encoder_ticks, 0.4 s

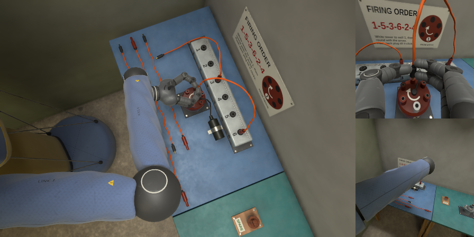R joints 88 32 -123 109 -74 -84 -75, 870 -251 182, 91 -28 -31, -29 -96 2, 5, tips 0 -18 160, 15 8 161, -15 11 161. Torso joints 898. Base. Camera 651 -466 1121, 9 15 -98, 88 -48 0
3050,2407,647,3287,1206,1093,1199,5,0,-18,160,15,8,161,-15,11,161,898,0,0,2048

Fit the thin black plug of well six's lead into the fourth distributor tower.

3025,2358,573,3197,1279,992,1172,0,0,6,143,15,-11,148,-15,-10,148,902,0,0,2048
